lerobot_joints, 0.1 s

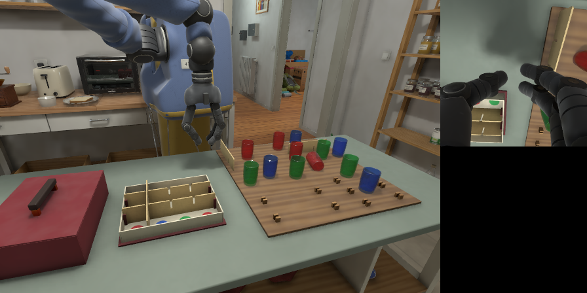R joints 118 37 -112 135 -71 12 104, 549 -138 114, 2 1 -100, 15 99 1, 18, tips 0 -21 177, 15 19 178, -15 19 179. Torso joints 601. Base. Camera 1199 -387 404, -82 39 -42, 42 91 1
{"j1.pos": 118.2, "j2.pos": 37.2, "j3.pos": -111.9, "j4.pos": 134.7, "j5.pos": -71.3, "j6.pos": 11.7, "j7.pos": 103.8, "grip.pos": 12, "thumb_x.pos": 0.0, "thumb_y.pos": -20.9, "thumb_z.pos": 177.1, "index_x.pos": 15.2, "index_y.pos": 19.1, "index_z.pos": 178.1, "middle_x.pos": -15.2, "middle_y.pos": 19.1, "middle_z.pos": 178.6, "t1.pos": 600.7, "forward.pos": 0.0, "left.pos": 0.0, "turn_left.pos": 0.0}

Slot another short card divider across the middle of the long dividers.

{"j1.pos": 117.5, "j2.pos": 31.9, "j3.pos": -109.5, "j4.pos": 137.3, "j5.pos": -70.0, "j6.pos": 11.4, "j7.pos": 112.6, "grip.pos": 12, "thumb_x.pos": 0.0, "thumb_y.pos": -21.0, "thumb_z.pos": 177.1, "index_x.pos": 15.2, "index_y.pos": 19.2, "index_z.pos": 178.1, "middle_x.pos": -15.2, "middle_y.pos": 19.2, "middle_z.pos": 178.6, "t1.pos": 601.2, "forward.pos": 0.0, "left.pos": 0.0, "turn_left.pos": 0.0}
